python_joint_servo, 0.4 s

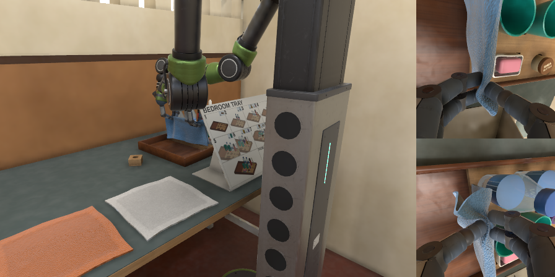R joints -9 23 72 16 -92 100, 600 -165 142, 0 -40 -92, 0 -92 40, 1, tips 0 -7 142, 12 11 145, -12 11 145. L joints -33 6 86 59 -61 108, 431 -165 143, 0 -41 -91, -1 -91 41, 0, tips 0 7 142, 12 -10 144, -12 -10 144. Torso joints 773. Base. Camera -372 681 448, 63 -71 -31, -75 -66 0
right.servo_j([-0.155, 0.395, 1.263, 0.281, -1.606, 1.747])
right.gripper.move(0.001)
right.move_thumb(0.000, -0.007, 0.142)
right.move_index(0.012, 0.011, 0.145)
right.move_middle(-0.012, 0.011, 0.145)
left.servo_j([-0.584, 0.099, 1.504, 1.026, -1.071, 1.878])
left.gripper.move(0.000)
left.move_thumb(0.000, 0.007, 0.142)
left.move_index(0.012, -0.010, 0.144)
left.move_middle(-0.012, -0.010, 0.144)
torso.move(0.773)
base.move(0.000, 0.000, 0.000)

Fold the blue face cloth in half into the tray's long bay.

right.servo_j([-0.165, 0.399, 1.224, 0.272, -1.570, 1.746])
right.gripper.move(0.000)
right.move_thumb(0.000, 0.008, 0.134)
right.move_index(0.012, -0.003, 0.140)
right.move_middle(-0.012, -0.004, 0.139)
left.servo_j([-0.576, 0.099, 1.467, 1.047, -1.060, 1.837])
left.move_thumb(0.000, -0.008, 0.134)
left.move_index(0.012, 0.002, 0.139)
left.move_middle(-0.012, 0.001, 0.140)
